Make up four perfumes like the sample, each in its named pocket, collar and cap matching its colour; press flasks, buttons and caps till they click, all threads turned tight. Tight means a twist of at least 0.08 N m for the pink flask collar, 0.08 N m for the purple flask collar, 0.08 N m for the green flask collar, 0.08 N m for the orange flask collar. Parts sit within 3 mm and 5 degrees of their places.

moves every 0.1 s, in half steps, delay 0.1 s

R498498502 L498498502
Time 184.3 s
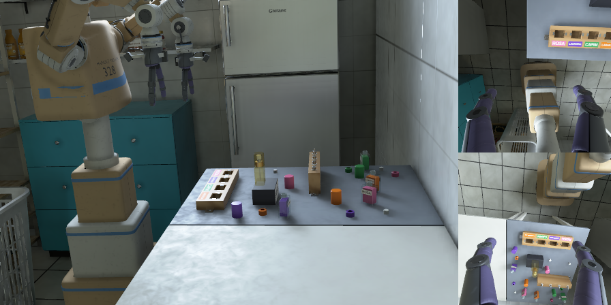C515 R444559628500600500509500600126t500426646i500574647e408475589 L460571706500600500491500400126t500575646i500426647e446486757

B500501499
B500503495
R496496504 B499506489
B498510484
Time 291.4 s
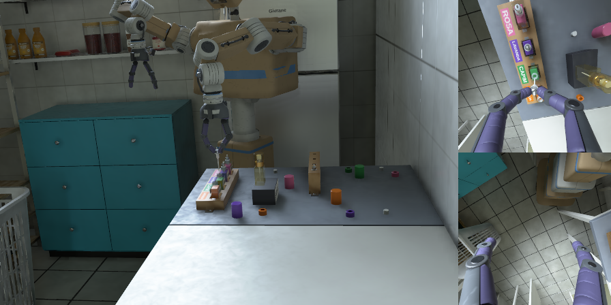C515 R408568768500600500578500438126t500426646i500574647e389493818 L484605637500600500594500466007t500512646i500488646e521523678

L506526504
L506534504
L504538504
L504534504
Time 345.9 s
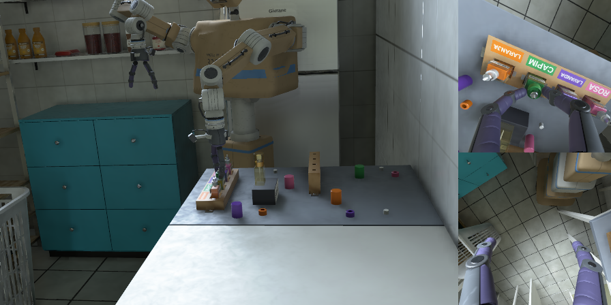C515 R408568768500600500578500438126t500426646i500574647e388493818 L484625637500600500473500596026t500521645i500479646e520531678

hold
Lt500501500
L504492504t500501500
L504472504i500499500
L508452504498496502500t500502500i500498500
L534446506498472506500
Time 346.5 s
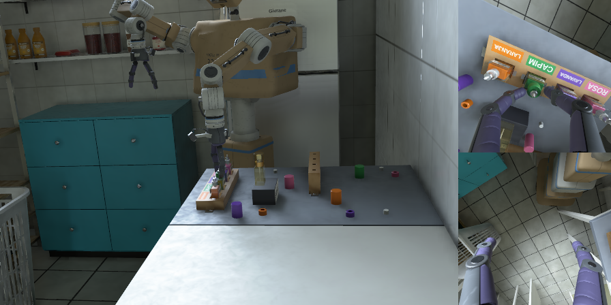C515 R408568768500600500578500438126t500426646i500574647e388493818 L484623637500600500473500596030t500524646i500477646e521529678

L564450512498446510500
L590460514496434510500i500499500
L604472518494436510500e638482465
L610482520494440508500e640500477
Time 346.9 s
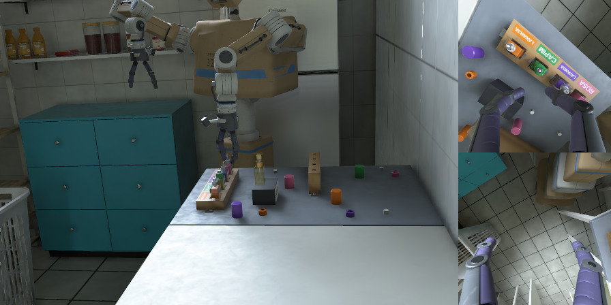C515 R408568768500600500578499438126t500426646i500574647e388493818 L495613638495600496444500583033t500525646i500475646e540517670

L610486520494444506500
L610490520494444506500
L610492520494446504500
L610496520492448502500
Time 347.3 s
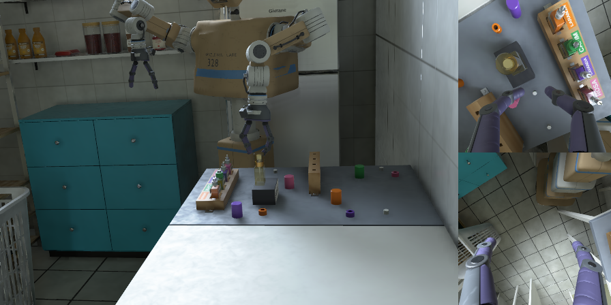C515 R408568768500600500578500438126t500426646i500574647e388493817 L518610642492599488415499552034t500525646i500475646e570517668

L610498520492448502500
L610500518492448502500
L610500518492450500500
L610502520492450498500
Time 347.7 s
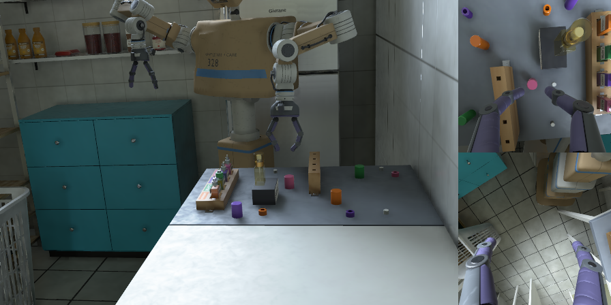C515 R409568768500600500578500438126t500426646i500574647e388493817 L541610645495598479401499517034t500525646i500475646e592521673

L608502520490450498500
L606504518490450496500
L602506518492452496500
L574506514494464496500
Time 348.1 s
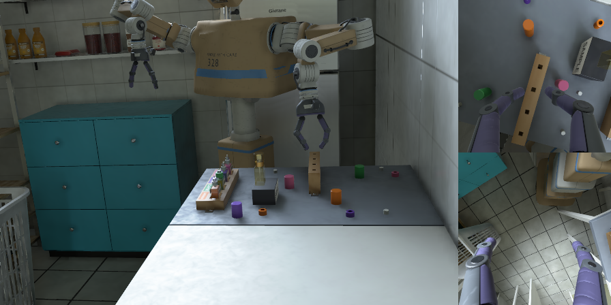C515 R409568768500600500578500438126t500426646i500574647e388493817 L565611648504596473402499480034t500525646i500475646e608528684

L544502510496478496500
L528502508498486498500
L526500506498488498500
L530500506498488498500e508502508
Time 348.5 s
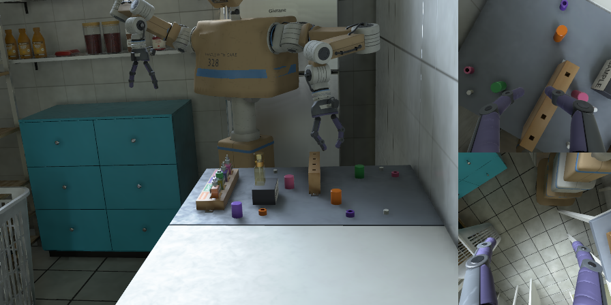C515 R409568768500600500578500438126t500426646i500574647e388493817 L576612650511595471408499461034t500525646i500475646e614532690

L530498506498486498500e508498506
Re502500498 L528498506498486498500e506490506
L536502508496482496500
L566508512494468496500
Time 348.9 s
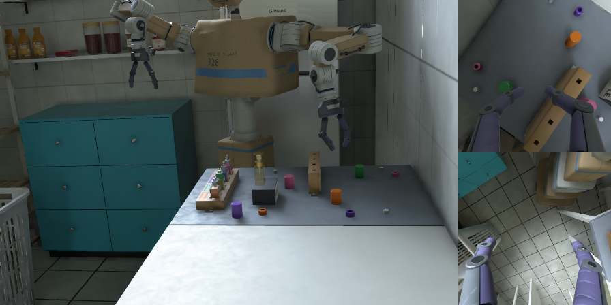C515 R409568768500600500578500438126t500426646i500574647e388493817 L583613650515595471412499453034t500525646i500475646e617532692

L594514516492454494500
L606518518492448494500e520488528
L604522518494448492500e510480516
L604526516494446490500
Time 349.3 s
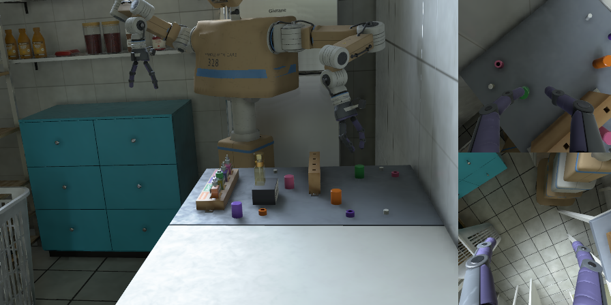C515 R409568768500600500578500438126t500426646i500574647e389493817 L600616653526593473429500429034t500525646i500475646e621531698

L596532514494444490500
L590540514494444490500
L576546514496448490500
L556548510498456490500
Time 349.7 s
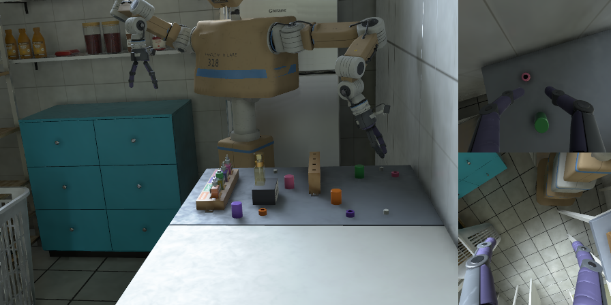C515 R409568768500600500578500438126t500426646i500574647e389493817 L622624656541590484464500407034t500525646i500475646e621529698

L534548508498464492500
L516542504498476494500
L504530504498488498500
L500512504
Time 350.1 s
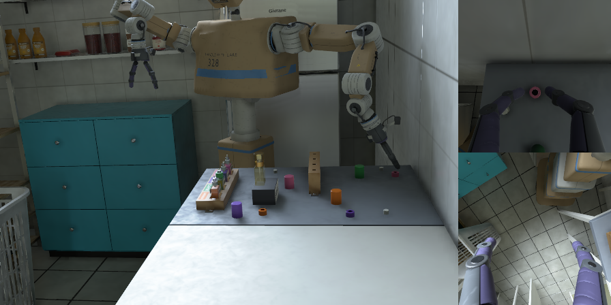C515 R409568768500600500578500438126t500426646i500574647e388493817 L630634657549587495490500401034t500525646i500475646e616534691

hold
hold
hold
hold
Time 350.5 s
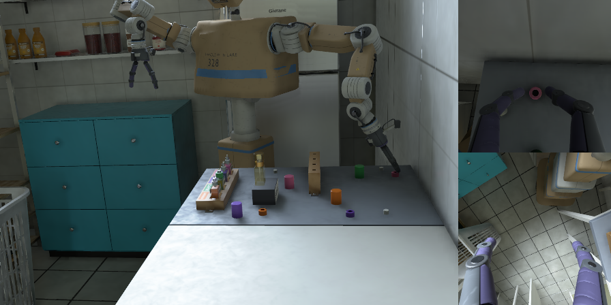C515 R409568768500600500578500438126t500426646i500574647e388493817 L630636657549587496491500400034t500525646i500475646e615535690

hold
L498496500
L496496500
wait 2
L500498502
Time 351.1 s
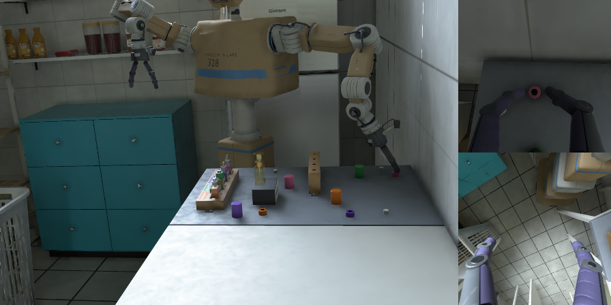C515 R409568768500600500578500438126t500426646i500574647e388493817 L630636657549587496491500400034t500525646i500475646e615535690

L500504504500500498500
L500510504
L498516502
L498520502t500495500i500505500
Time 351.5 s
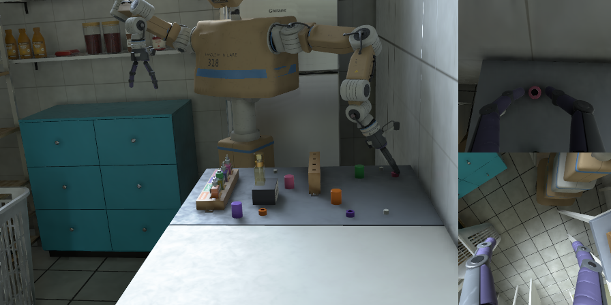C515 R409568768500600500578500438126t500426646i500574647e388493817 L630638657550586496491500400034t500525646i500475646e614536689

L500516504
L500508504t500495500i500505500
L500502502t500495500i500505500
Lt500495500i500505500
